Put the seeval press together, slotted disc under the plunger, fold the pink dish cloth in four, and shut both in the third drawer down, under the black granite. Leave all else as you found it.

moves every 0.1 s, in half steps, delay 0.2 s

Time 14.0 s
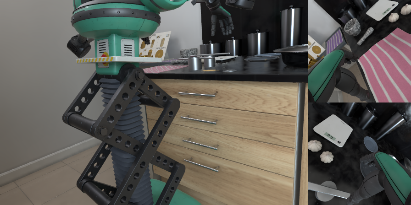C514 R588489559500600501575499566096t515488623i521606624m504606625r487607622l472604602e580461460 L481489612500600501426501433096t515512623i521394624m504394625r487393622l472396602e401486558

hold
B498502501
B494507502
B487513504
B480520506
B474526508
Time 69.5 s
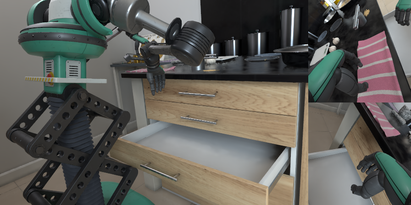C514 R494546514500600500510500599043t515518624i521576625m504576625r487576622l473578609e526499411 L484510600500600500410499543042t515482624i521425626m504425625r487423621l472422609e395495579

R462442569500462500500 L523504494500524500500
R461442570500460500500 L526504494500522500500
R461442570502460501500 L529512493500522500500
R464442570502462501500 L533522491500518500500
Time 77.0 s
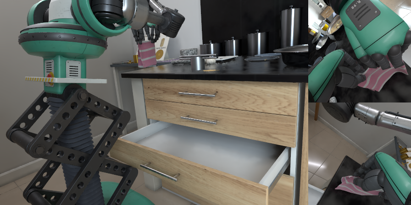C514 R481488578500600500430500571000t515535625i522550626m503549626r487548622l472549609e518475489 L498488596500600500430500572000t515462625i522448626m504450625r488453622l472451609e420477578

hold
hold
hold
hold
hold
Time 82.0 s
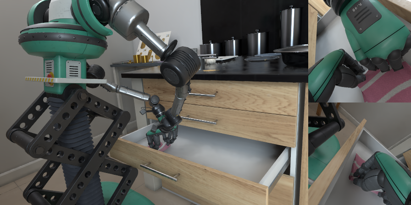C514 R488617498491599509428488569000t515536625i522550626m503549626r487547622l472549609e517514421 L505617518491599509428487569000t515462625i522448626m504450625r488453622l472451609e422524533

Rt501501498i500509501m500511500r500510500l499511501 Lt500501499i500492501m500490500r500490500l499490501
R500498500t500492499i499515501m500516500r499517500l499516501 Lt500509499i499487500m500489500r499479502l499482501
Rt501491499i499516500m500515500r500513500l500515500 Lt500511499i500485499m500487500r500485500l500487500
Rt500491500i499513499r501508499l501508499 Li500488498m500491500r500490499l501493499
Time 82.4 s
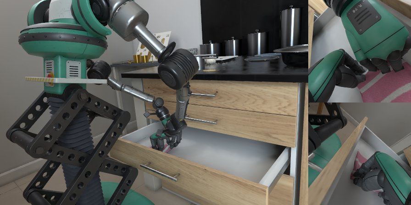C514 R491620495490599510429486568000t514536625i521551626m504552625r487551622l471553610e515515419 L509619515490599510428486568000t515463625i521448626m504447625r487449622l472447610e429521529

Ri500506498r501505500l501505499 Lt500505500i500494499l501495499
Rt500499500i500501499 Lt500501500i500499500
hold
Rr500501500
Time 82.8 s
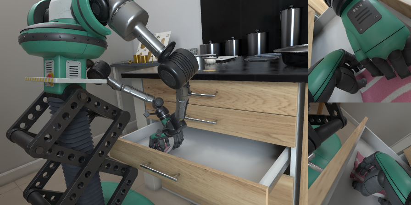C514 R491619495490599510429486569024t515527624i520567626m504566625r488564621l472567609e515515419 L508619515490599510428486568024t515473624i521433625m504434625r487434621l472434609e429521529

hold
hold
R504476498t500497500i500503500m500503500r500503500l500503500 L504476498
R505452496t500495500i500505500m500505500r500505500l500505500 L505452496e476502544
R508438496500502500500 L500438497e471494565
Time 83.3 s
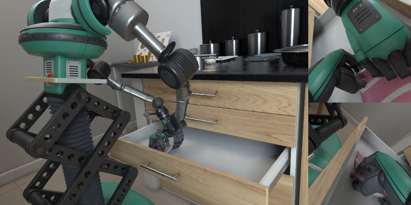C514 R491619495490599510428486568024t515527624i521566625m504567625r488567622l472569609e515515419 L508619515490599510428486568024t515473624i521434625m504433625r487434621l472431609e429521529

R509438497498506499500 L487440505e468492568
R516430501496514499500t500494500i500507500m500506500r500506500l500506500 L467440523496500499500e445498572
R520420509496524499500t500489500i500512500m500511500r500511500l500511500 L447442544495500497500
R524412514494532498500t500484500i500516500m500516500r500513500l500516500 L430444558493500495500
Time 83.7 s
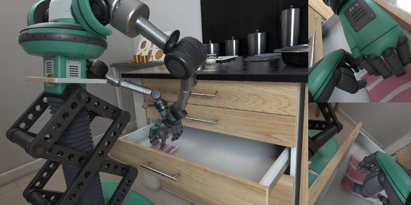C514 R493607494491599509430487571034t515522624i521571625m504571625r488572622l472574609e521508414 L508607515491599510428487568024t515473624i521434625m504433625r487433621l472431609e423520541

R527408517494536498500t500482500i500517500m500518500r500515500l500515498 L422444563493500495500
R529406518494538498500t500481500i500518500m500518500r500517500l500514496 L420444566495500494500
R528406519492540497500r500514500l499510496 L420446566495500494500
R526406518491540499500r500509499 L423446566492500494500
